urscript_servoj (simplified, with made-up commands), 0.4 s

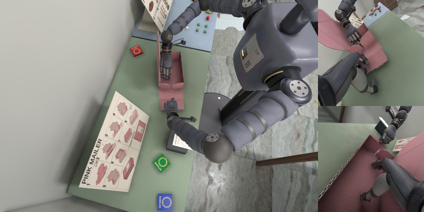R joints 42 53 -66 98 94 -54 -61, 443 -178 16, 2 3 -100, 3 100 3, 96, tips 16 -10 123, 21 106 124, 4 103 126, -13 107 122, -28 104 103. L joints 91 33 -143 95 11 20 54, 435 95 3, 0 -18 -98, 2 98 -18, 30, tips 15 -16 107, 16 -78 107, 6 -44 74, -10 -40 66, -22 -39 59. Torso joints 690. Base. Camera 546 470 973, -3 -38 -92, -100 6 1
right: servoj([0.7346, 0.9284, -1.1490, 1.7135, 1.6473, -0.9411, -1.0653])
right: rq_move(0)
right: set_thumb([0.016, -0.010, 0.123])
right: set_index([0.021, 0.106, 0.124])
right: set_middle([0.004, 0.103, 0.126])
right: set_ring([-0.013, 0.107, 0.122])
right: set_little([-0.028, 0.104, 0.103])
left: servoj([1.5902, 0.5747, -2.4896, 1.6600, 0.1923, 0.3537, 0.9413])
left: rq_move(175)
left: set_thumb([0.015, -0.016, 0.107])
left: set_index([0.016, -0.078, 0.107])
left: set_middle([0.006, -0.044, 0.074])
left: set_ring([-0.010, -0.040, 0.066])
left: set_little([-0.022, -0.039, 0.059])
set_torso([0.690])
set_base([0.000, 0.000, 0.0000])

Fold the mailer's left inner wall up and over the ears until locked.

right: servoj([0.7327, 0.9115, -1.1690, 1.6816, 1.6268, -0.9579, -1.0745])
right: rq_move(2)
right: set_thumb([0.010, -0.006, 0.123])
right: set_middle([0.006, 0.102, 0.127])
right: set_little([-0.028, 0.105, 0.102])
left: servoj([1.5909, 0.5682, -2.4911, 1.6516, 0.1942, 0.3596, 0.9466])
left: rq_move(176)
left: set_thumb([0.016, -0.016, 0.107])
left: set_middle([0.006, -0.044, 0.075])
left: set_little([-0.021, -0.039, 0.059])
set_torso([0.689])
